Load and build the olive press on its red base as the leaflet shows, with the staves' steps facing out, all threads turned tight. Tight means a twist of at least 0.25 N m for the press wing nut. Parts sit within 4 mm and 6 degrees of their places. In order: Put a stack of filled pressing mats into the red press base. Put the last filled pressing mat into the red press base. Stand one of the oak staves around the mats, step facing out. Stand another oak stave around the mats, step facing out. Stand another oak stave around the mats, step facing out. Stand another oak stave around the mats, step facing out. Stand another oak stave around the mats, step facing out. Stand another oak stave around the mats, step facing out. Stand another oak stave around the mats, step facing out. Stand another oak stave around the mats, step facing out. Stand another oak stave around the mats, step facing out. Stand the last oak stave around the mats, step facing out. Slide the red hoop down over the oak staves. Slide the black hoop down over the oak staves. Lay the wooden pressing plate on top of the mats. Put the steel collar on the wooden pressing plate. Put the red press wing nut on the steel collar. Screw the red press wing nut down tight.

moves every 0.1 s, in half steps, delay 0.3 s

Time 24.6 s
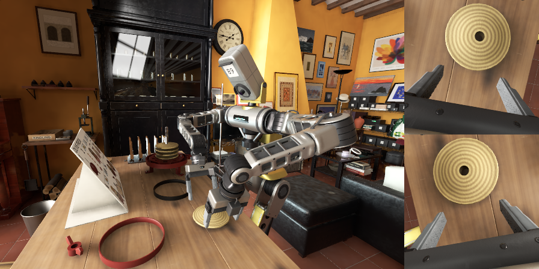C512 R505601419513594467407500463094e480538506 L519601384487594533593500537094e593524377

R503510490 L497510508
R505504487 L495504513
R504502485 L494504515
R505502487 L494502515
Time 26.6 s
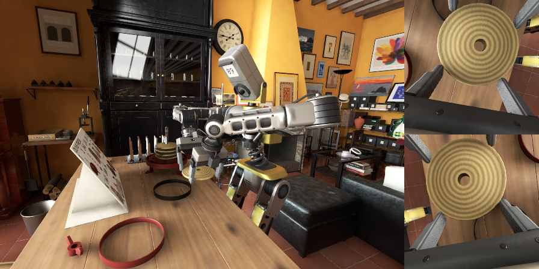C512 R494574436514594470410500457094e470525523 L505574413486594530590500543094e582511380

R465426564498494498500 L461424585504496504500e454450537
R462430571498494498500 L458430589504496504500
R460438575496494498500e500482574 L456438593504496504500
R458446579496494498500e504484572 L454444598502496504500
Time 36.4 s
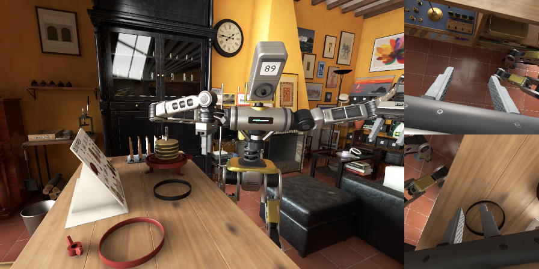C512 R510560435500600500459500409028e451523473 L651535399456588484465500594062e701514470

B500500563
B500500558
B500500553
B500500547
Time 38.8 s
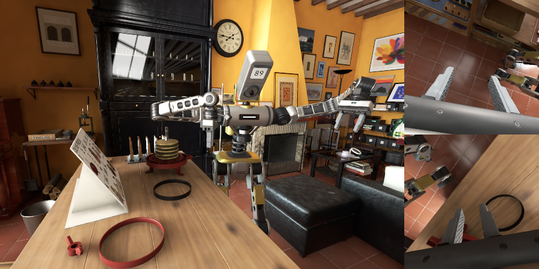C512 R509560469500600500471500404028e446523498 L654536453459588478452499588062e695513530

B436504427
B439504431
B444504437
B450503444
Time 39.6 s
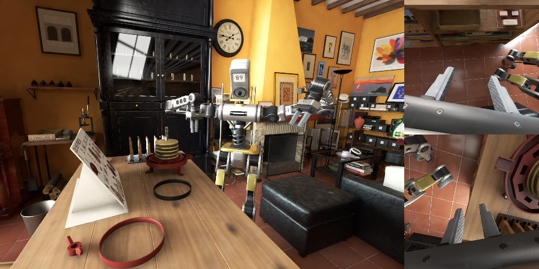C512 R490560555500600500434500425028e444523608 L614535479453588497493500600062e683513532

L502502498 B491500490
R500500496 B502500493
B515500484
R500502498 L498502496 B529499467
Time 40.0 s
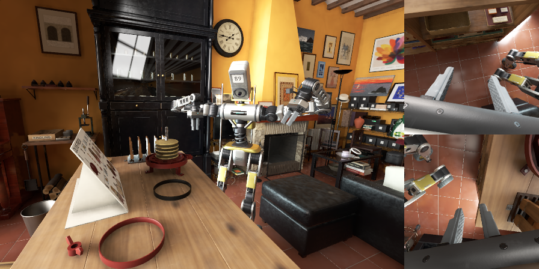C512 R491560575500600500427500432028e451523632 L607535488453588502503500600062e681513533

B541498452
R496502498 B550497441
R498500500 L496502498 B555496434
B556496432
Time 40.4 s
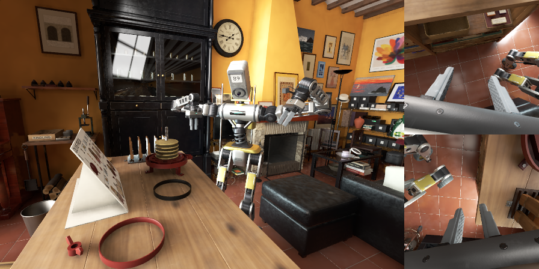C512 R486560575499600500423500436028e449523633 L598535481453588504508500600062e674514523

B554497436
B547498444
B537498455
B525499469
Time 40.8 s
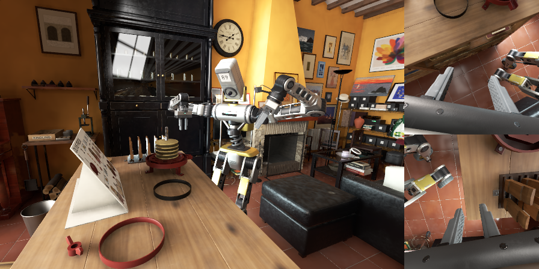C512 R467560574500600500412500452028e442523639 L558536460455588513528499596062e641513487

L504496504 B512500486
R502498498 L508498501
hold
R502500500
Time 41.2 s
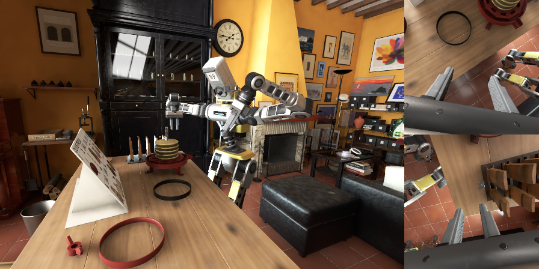C512 R453560575500600500406500465028e438523644 L527536450458588520541499591062e614513465

hold
L498500498
hold
hold
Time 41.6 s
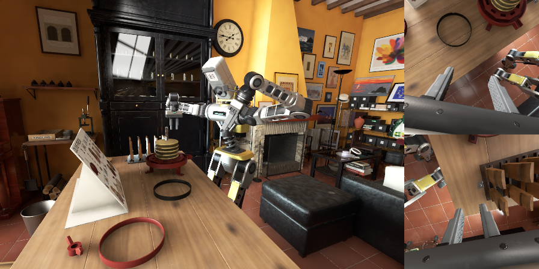C512 R453560575500600500406500465028e438523643 L528535450457588520541500591062e613514464

R487506489
R473514475
R453526457500498500500
R440532448
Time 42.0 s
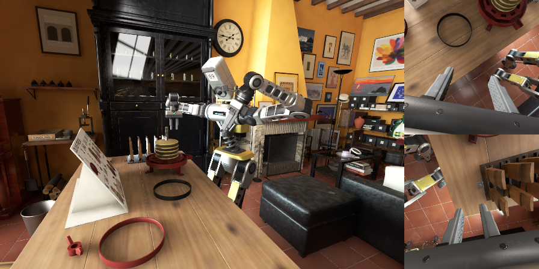C512 R453560575500600500406500465028e438523643 L527535450457588520541500591062e613514464

R447528456500498500500
R464520470
R482510484
hold
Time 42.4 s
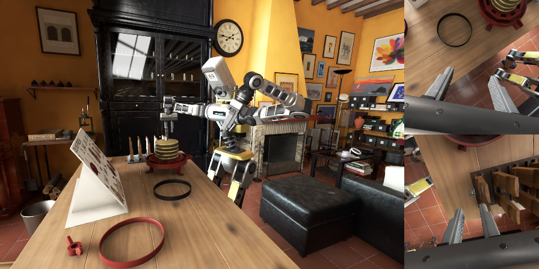C512 R444565567500600501407500464028e435525637 L527535450457588520541500591062e613514464

hold
hold
hold
R500510500
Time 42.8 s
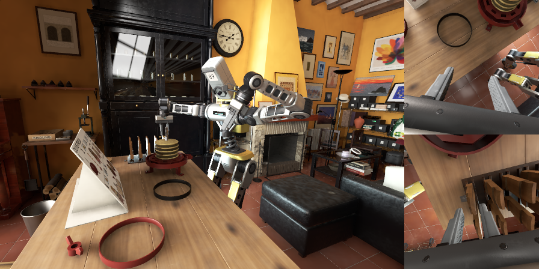C512 R439568562500600501407500464028e434526633 L527535450457588520541500591062e613514464

R500524500
R500538500
R500542502
R498532502
R498516500500500500472
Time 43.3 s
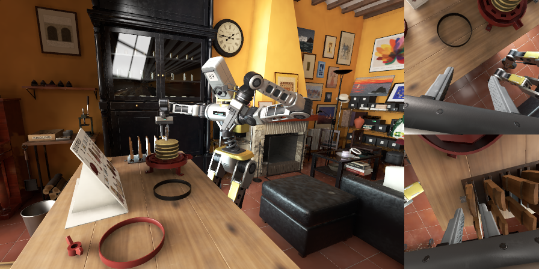C512 R439570562500600500407500464028e434526633 L527535450457588520541500591062e613514464

R500506498
hold
hold
R500498500
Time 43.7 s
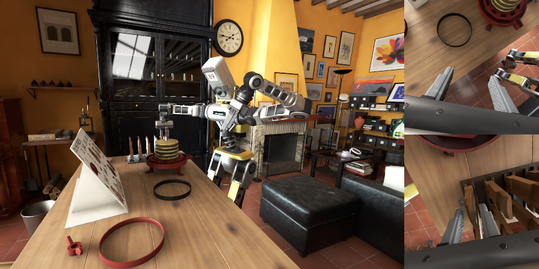C512 R439577563500600500407500464026e434529634 L527535450457588520541500591062e613514464

R500482500
R504458498500502500500
R516428484500510500500e495464474
R531408466500520500500
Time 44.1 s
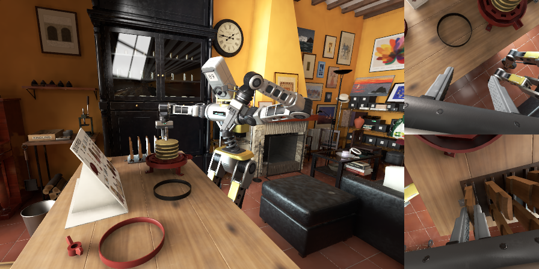C512 R439576563500600501407500464010e434529634 L527536450457588520541500591062e613514464

R550412446500532500500
R571432430500540500500
R584464420500542500500
R588488418500540500500
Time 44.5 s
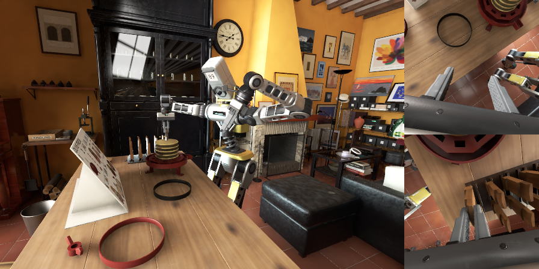C512 R444560558500600500403500474010e433522629 L527535450457588520541500591062e613514464

R577500433500534500500
R561500451498526500500e513478436
R550500462498520500500
R544500465500520500500
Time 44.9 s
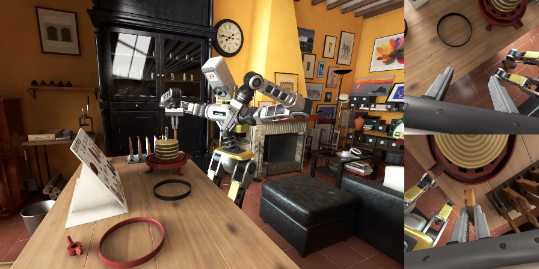C512 R460553543500600501400500501010e433515607 L527535450457588520541500591062e613514464

R545500453500522498500
R546500443500524498500
R536500446500522500500
R525500451498518500500
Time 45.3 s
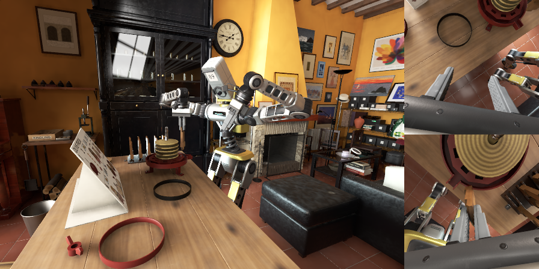C512 R473553532500600501402499521010e436511594 L527535450457588520541500591062e613514464

R517500434498522500500
R512500408500530500500
R494500388500538500500
R469500385498540500500
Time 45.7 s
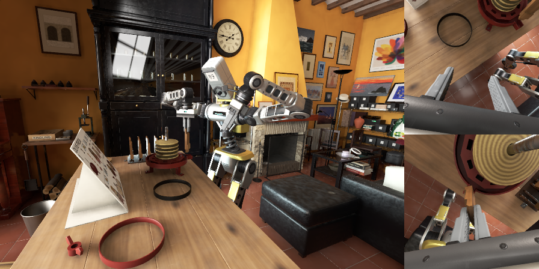C512 R481553520500600500407500536010e441509581 L527535450457588520541500591062e613514464

R447500405498538502500
R437500437498534502500
R436500485498530500500
R445504526498526500500
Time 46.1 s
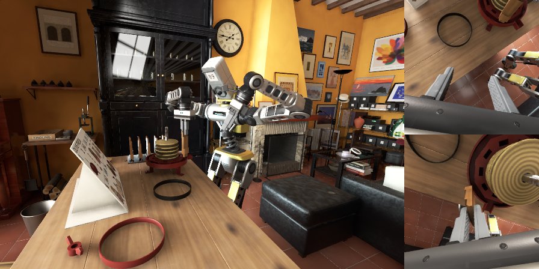C512 R478553497500600501420500561010e452508565 L527536450457588520541500591062e613514464

R463514532500516500500
R482522518502508500500
R495518507
hold
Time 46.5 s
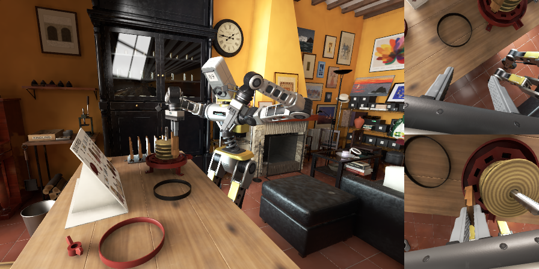C512 R467554494500600500434500575010e453509564 L527536450457588520541500591062e613514464

hold
hold
hold
R502502500
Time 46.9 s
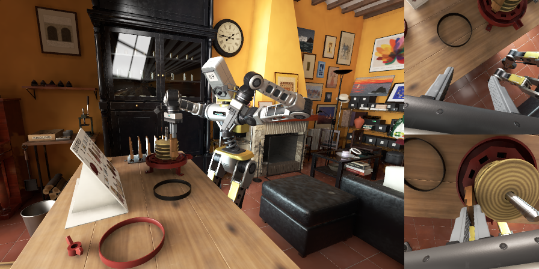C512 R464557496500600501437499577010e450511566 L527535450457588520541500591062e613514464

R502506502
R502508502
R500510500
R500512500
R500512500
R500510500
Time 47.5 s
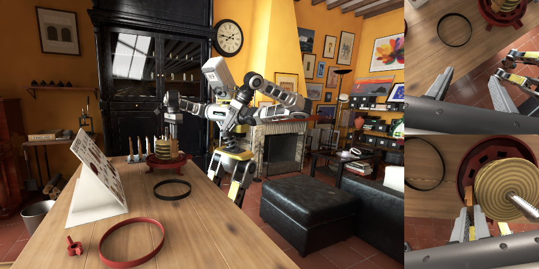C512 R465558497500600501437499577010e450511566 L527535450457588520541500591062e613514464

R500510500
R500510500
R500512500
R500512500
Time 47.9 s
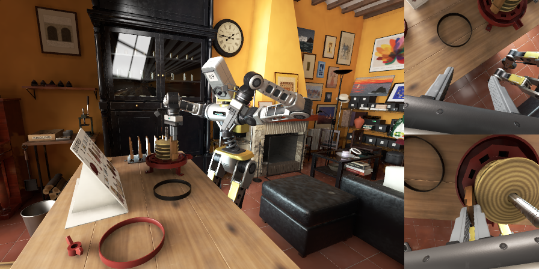C512 R465561496500600501437500577010e450512566 L527535450457588520541500591062e613514464

R500510500
hold
hold
R500504500500500500516
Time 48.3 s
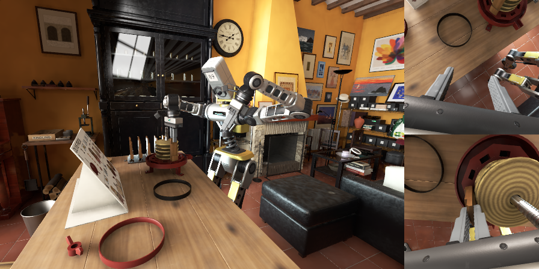C512 R464563496500600501437500577010e449514566 L527535450457588520541500591062e613514464

hold
hold
hold
R500498500
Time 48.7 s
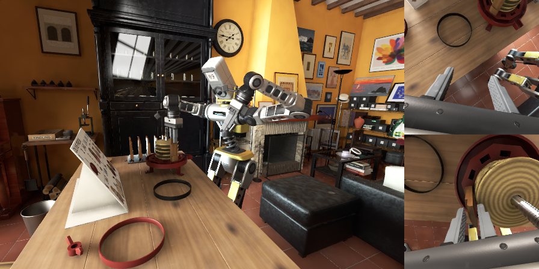C512 R465564496500600500437500577026e449514566 L527535450457588520541500591062e613514464

R498484500
R496464498500498500500
R473460493500490500503
R440468486500478500500
R404482484500466500500
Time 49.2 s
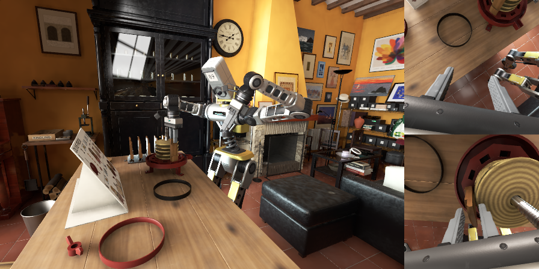C512 R464563496500600501437500577026e449513566 L527536450457588520541500591062e613514464

R380494489500458500500
R374502510500454500500
R375502536498452500500
R379500556498452502500
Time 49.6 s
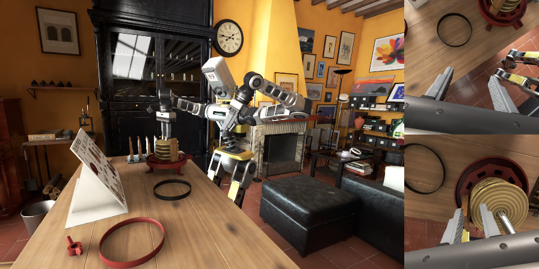C512 R452556494500600501426500567029e451512565 L527535450457588520541500591062e613514464

R384500565500454502500
R391504572500454500500
R396510580500452500500
R403518589500450502500
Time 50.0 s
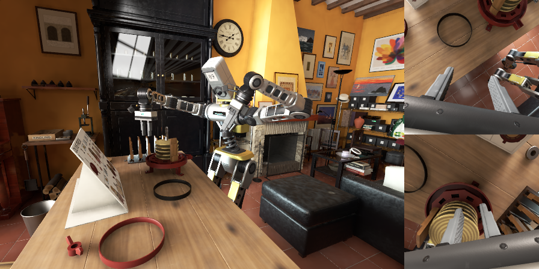C512 R425556500500600500407500537029e449513567 L527535450457588520541500591062e613514464

R416524596500450502500
R431532602500450500500
R445540603500452500500
R463536587500464500500
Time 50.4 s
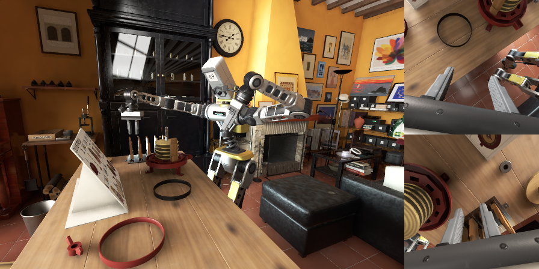C512 R402558517500600500400500502029e442515576 L527535450457588520541500591062e613514464

R481526561500476500500
R491514531500486500500
R497506510
hold
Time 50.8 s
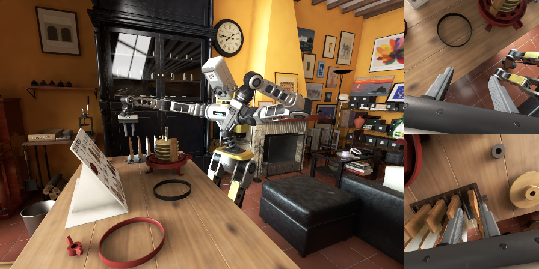C512 R389566538500600500405500469029e434519594 L527535450457588520541500591062e613514464

hold
R500512500
R500524500
R498536498
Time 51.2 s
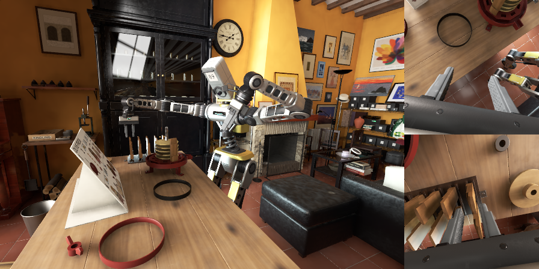C512 R388567543500600500407500463029e433521599 L527536450457588520541500591062e613514464

R500542498
R500534498
R500518500500500500471
R500506500
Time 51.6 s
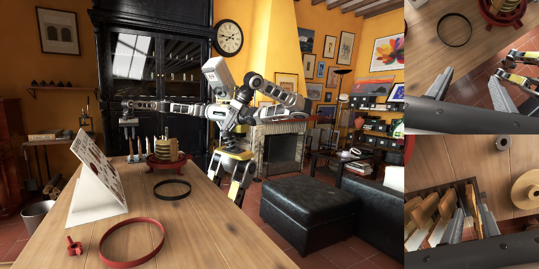C512 R388572543500600500407500464029e433523599 L527535450457588520541500591062e613514464

hold
hold
R500496500
R500478500
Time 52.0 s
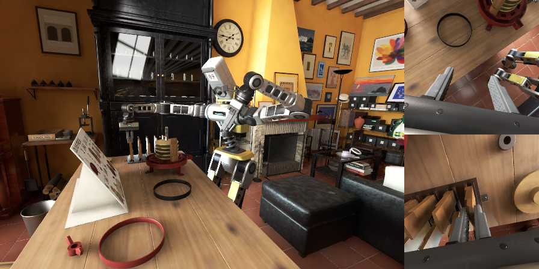C512 R388577542500600500407500464010e432525599 L527535450457588520541500591062e613514464

R504454498500504500500
R519422486500516500500
R535398472500528500500
R550388460500540500500
R557388453500550500500
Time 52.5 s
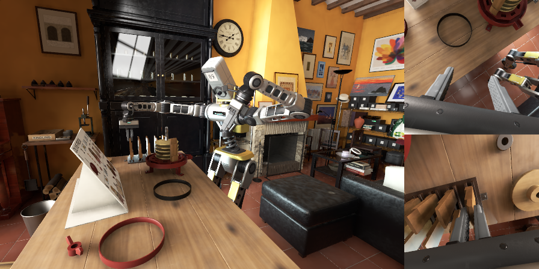C512 R388572542500600500406500465010e433523599 L527535450457588520541500591062e613514464

R563390451500554500500e528436459
R567392448500554500500
R574402442500556500500
R581416435500558500500
